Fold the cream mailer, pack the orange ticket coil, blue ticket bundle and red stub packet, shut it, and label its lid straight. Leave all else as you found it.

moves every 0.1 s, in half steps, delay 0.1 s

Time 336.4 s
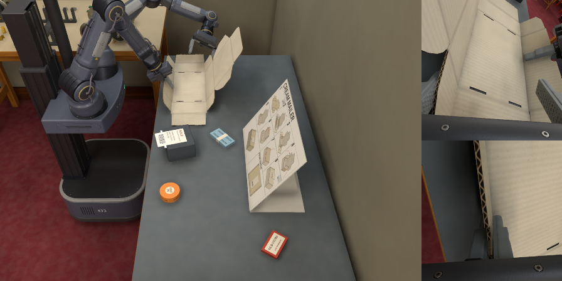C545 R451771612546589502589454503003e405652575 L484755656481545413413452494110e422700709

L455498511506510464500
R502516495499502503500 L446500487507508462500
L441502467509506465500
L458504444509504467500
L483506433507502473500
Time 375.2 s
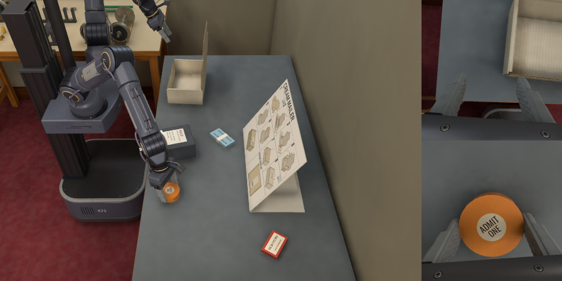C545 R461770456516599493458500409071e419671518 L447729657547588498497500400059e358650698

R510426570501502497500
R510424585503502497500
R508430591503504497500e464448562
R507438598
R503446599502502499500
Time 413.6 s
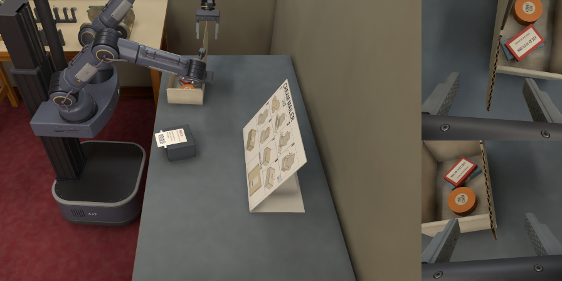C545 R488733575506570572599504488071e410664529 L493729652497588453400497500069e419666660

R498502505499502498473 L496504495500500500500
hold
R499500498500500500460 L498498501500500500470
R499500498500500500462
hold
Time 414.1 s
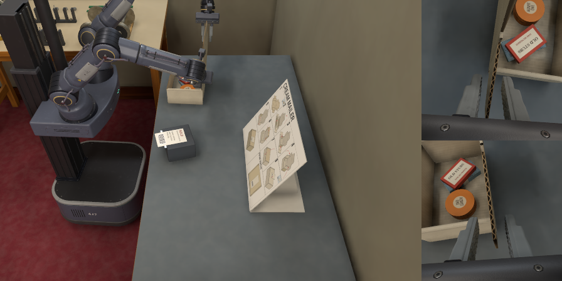C545 R488734577507570572599503487024e410664529 L492731651497589454400496500016e419665660

L498498501
R496498500 L498498501500498500500
R494498501500508500500 L496498500499490498500
R490498502501520497500 L491498500499480498500
R485498505500530496500 L488498497500470496500
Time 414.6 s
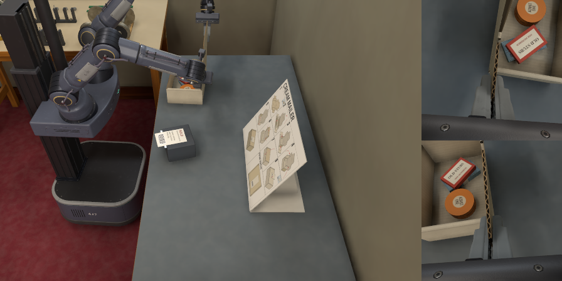C545 R488735577508570571599503487002e410663529 L492731651498589454400496499002e418665659

R483498506500536496500 L485498496500464496500
R482498508500540496500e450462507 L482498495500460496500
R482498508500540496500e451464509 L482498495498460496500
R482500508500540496500e455468507 L484500494498460495500
R482500508502540495500e459474505 L484500494498460495500
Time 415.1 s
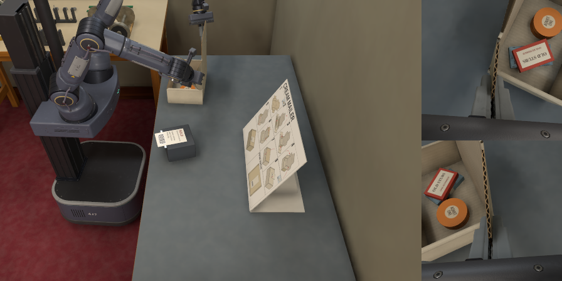C545 R484735578530569566591500458002e397654529 L489731651514589456405500470002e407655659

R483500510502540495500e462478504 L483500492498458495500
R483500512503540492500 L483500492497458493500
R484500514503538492500 L483500492497460493500
R484500514503538492500 L483500492497462493500
R484504514505538491500 L483502490496462491500
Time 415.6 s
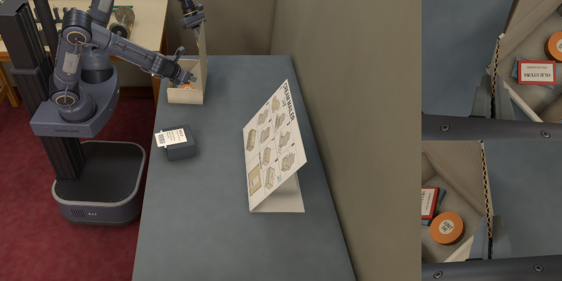C545 R480735580558566549568495427002e388648529 L485731649536586464424505435002e394647657

R484504514505538491500e516522451 L484502489495462489500
R484504514507538490500e525522467 L485502487493462490500
R487504515507536490500e528516499 L487502490493462490500
R488504516506536489500 L485502491492462488500
R488504516508536488500 L485502491492462488500
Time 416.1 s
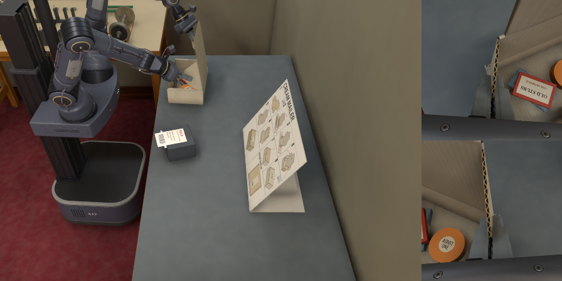C545 R476736583577558527538493408002e390652523 L482732647554581476451507413002e384643656

R488504516508536488500 L486504489492464488500
R489506516510536489500 L486504489491464489500
R489508516510534487500 L487506490490466487500
R489508516511534484500 L486506489491466484500
R487512515511532480500 L483510490488468479500
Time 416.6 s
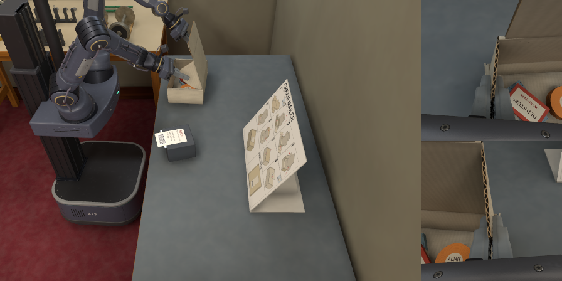C545 R474738587588548503505497400002e401655533 L479734645567574490482503402002e378641650

R485514511508524474500 L480514494491474475500
R485518507504512470500 L478518501495486469500
R486520502500500470500 L480518505500498470500
R487516499496492476500 L485514505504508474500
R489510496493490484500 L490508502505512482500
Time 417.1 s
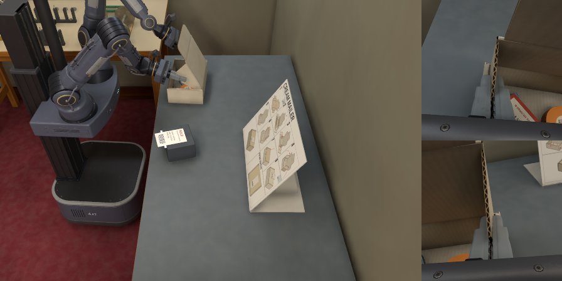C545 R470742589596527490488503401002e413664547 L474737644583555498500497400002e380643661

R492506497494492492500 L494504501506510493500
hold
R497500499
hold
L499500498500500500524
hold
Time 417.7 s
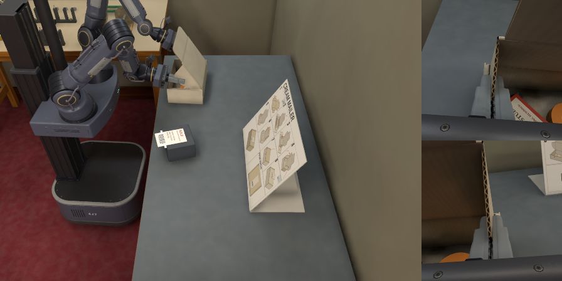C545 R469743589598519494493500400002e415666550 L473739645587548494494500400002e383644664

hold
hold
hold
hold
hold
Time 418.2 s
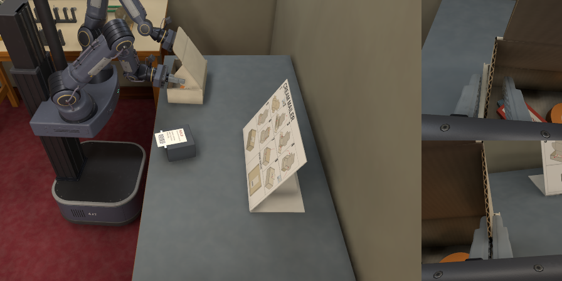C545 R469743589598519494494500400002e415666550 L473739644587548494494500400026e383644664

L487504499501498506500
L471512498500496515500
L448520497498494525500
L436528498497494532513
L442518517501502532500
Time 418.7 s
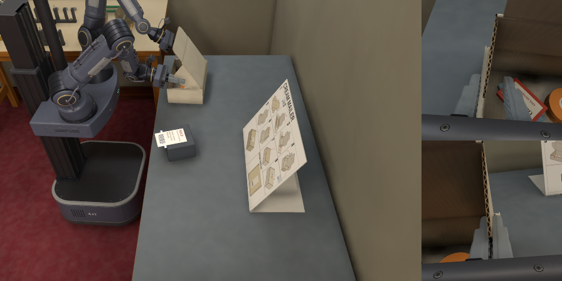C545 R469743589598519494494500400002e415666550 L466742644581559497497499400026e379643663

L459502540508514527531
L481486555510522517500
L492482556512526512500
L500476555515526509513
L502468548516528511500e476494486
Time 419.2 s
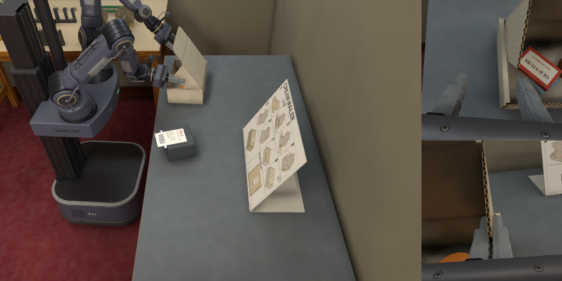C545 R469743589598519494494500400002e415666550 L459741655568573490481504402064e367641668

L504458542516530511500e480496489
L508446533518530512500e485496485
L514434518518532512500e492496477
L517424508519534513500
L518420501518534512500
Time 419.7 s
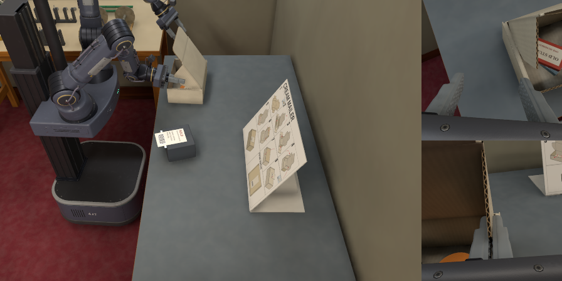C545 R469743589598519494494500400002e415666550 L462728663557581484454515412066e362640664

L517424494518534512500
L517430488516534512500
L515438480516534512500
L514448472516534512500
L511458462518534512500
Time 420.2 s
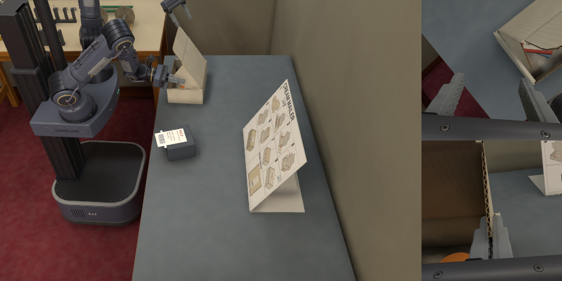C545 R469743589598519494493500400002e415666550 L467710660542589483428521434066e365640660

L511468456518534512500
L508474450516534512500
L509478448516534512500
L511482442516534511500
L514488434517536510500
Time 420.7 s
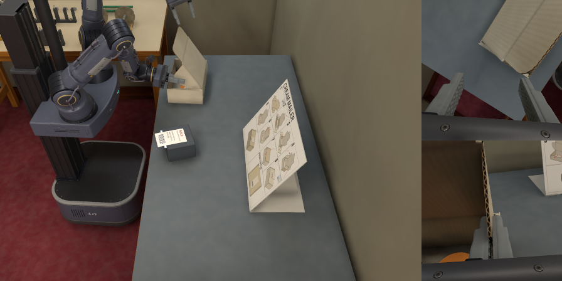C545 R469743589598519494494500400002e415666550 L470703649527595487410520462066e375640649

L517498425518534512500
L521508414518534512500e553522432
L526516405516534512500e558530428
L527524403516534511500e558534433
L504534421512526512500e536526449
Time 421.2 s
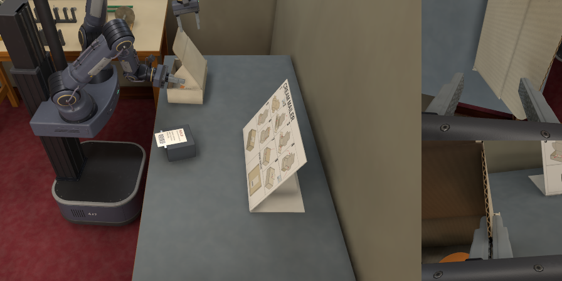C545 R469743589598519494494500400002e415666550 L475705627514599496401514495066e387645634

L475544450508516512500
L457554478504508518500
L454562494502504525500
L463570501500500530500
L475574502502500530493
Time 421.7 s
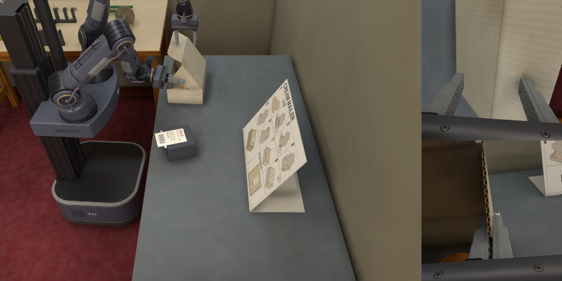C545 R469743588598518494494500400002e416667550 L469717618497600501400497506065e393649626

L490562502501500517500
L501550502501500502481e516514486
L507534501498498481500e483494492
L511520500496498467477e458478499
L512510501498500466500
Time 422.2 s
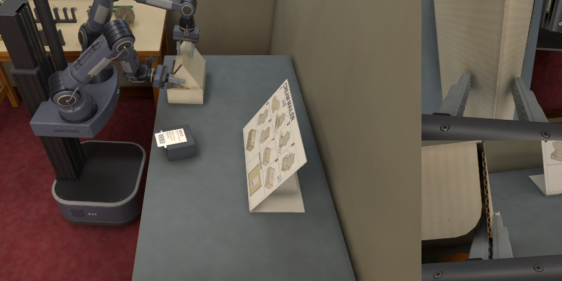C545 R469743589598519494494500400002e415667550 L469729618494600501400493506044e398653623

L507508501499500474500
L507504501499500483500
hold
hold
L501500502499500498497
